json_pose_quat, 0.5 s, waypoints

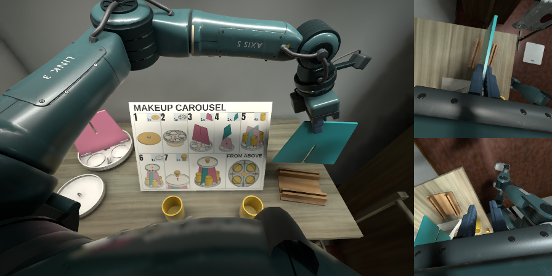R 317 -377 241, -7 25 -97, -97 -25 0, 25. L 486 -126 277, 12 -42 -90, -96 -28 0, 4. Base. Head 19 48. Camera 104 26 583, 63 22 -74, 33 -95 0
{"right": {"position": [0.317, -0.377, 0.241], "rotation": [0.077, -0.784, 0.607, 0.103], "gripper": 0.025}, "left": {"position": [0.486, -0.126, 0.277], "rotation": [0.132, 0.780, -0.584, 0.179], "gripper": 0.004}, "base": [0.000, 0.000, 0.000], "head": [0.331, 0.838]}

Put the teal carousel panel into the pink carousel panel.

{"left": {"position": [0.415, -0.004, 0.410], "rotation": [0.092, 0.891, -0.400, 0.196], "gripper": 0.000}, "head": [0.333, 0.837]}
